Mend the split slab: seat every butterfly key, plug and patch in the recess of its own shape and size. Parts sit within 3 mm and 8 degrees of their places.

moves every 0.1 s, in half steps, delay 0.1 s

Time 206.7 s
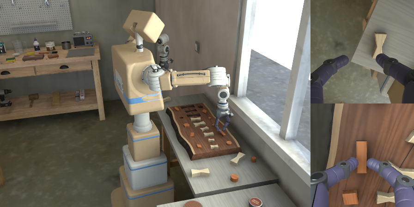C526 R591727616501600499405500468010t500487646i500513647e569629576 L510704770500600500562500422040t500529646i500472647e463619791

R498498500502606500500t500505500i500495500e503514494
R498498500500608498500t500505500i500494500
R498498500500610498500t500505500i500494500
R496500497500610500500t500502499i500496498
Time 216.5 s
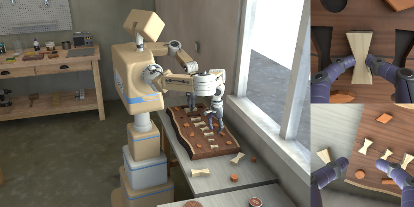C526 R573704580500600500456500590040t500471646i500528646e548619537 L554731693501600504527503404008t500510644i500485646e526635728

L492524503
R498498502 Lt500466477i500550460
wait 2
L492506503
L493494503
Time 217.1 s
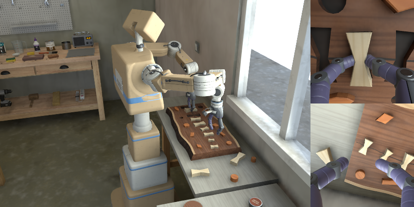C526 R573705580500600500456500590040t500471646i500528646e548619537 L554732693502600504527503404008t500510644i500485646e526635728

L494484501
L493470503
L488452512
L481444519
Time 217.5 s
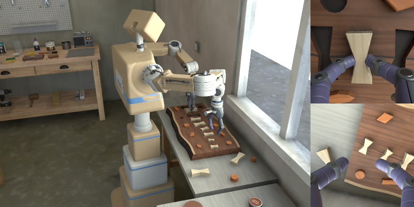C526 R573705580500600500456500590040t500471646i500528646e548619537 L554729693501600504527504404008t500510644i500485646e525632730

L485462516
L493484507
hold
hold
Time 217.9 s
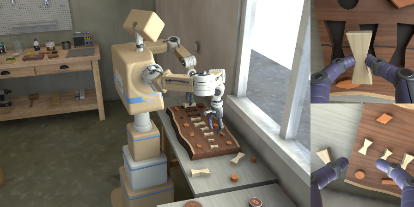C526 R573704580500600500456500590040t500471646i500528646e548619537 L552722696502600504527503404008t500510644i500485646e525628733

hold
hold
L501506490507500495500
L509516483512498490500
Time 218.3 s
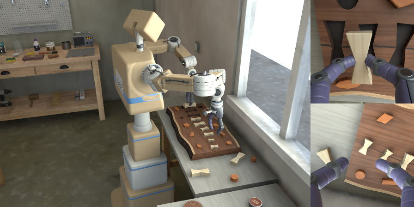C526 R573705580500600500456500590040t500471646i500528646e548619537 L552723696501600504527504404008t500510644i500485646e525629732

L509520481509498491500
L503520490505498495500
L498520500
L495520503
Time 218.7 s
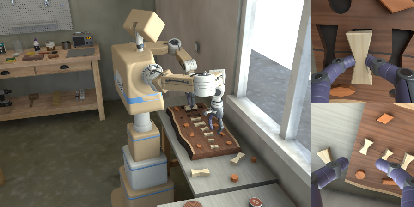C526 R573705580500600500456500590040t500471646i500528646e548619537 L554727692506599510529508405008t500510644i500485646e526632726

L498516502
L498516502
L496522501
L493526503
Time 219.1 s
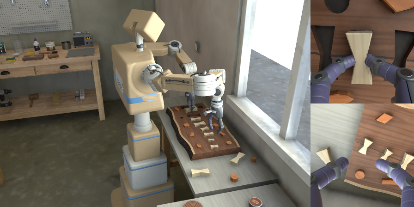C526 R573705580500600500456500590040t500471646i500528646e548619537 L554731693506599510529508405008t500510644i500485646e526634725

L493524505
hold
hold
hold
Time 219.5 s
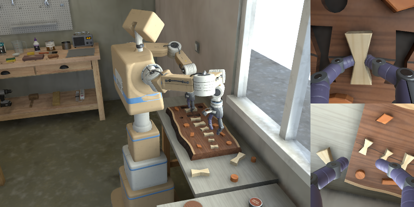C526 R573705580500600500456500590040t500471646i500528646e548619537 L554732692507599511529508405008t500509644i500485646e526635725

L495508503t500474484i500542473
L496500501t500491496i500517494
L498500502t500501500i500500501
L498496502498500502500t500502500i500498500
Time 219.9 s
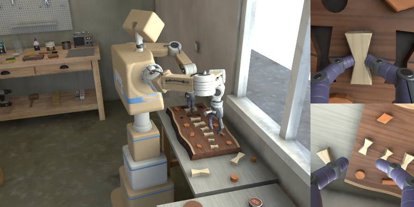C526 R573705580500600500456500590040t500471646i500528646e548619537 L554732693506599511529508405010t500511644i500484646e526635725

L495480505489500506500
L495462509480500513500
L497468508482500510500
Lt500502500
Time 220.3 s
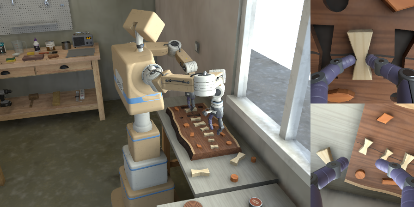C526 R573705580500600500456500590040t500471646i500528646e548619537 L553728693501600502529502404014t500513644i500482646e525632732

L496496499t500504501
Lt500505502
hold
Lt500503501
